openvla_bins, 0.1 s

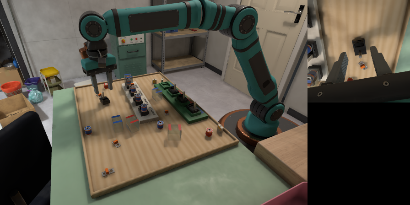R -192 -54 723, 1 84 54, -81 32 -49, 45. Camera 1263, 0 -84 -54

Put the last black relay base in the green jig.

128 128 128 127 127 128 104
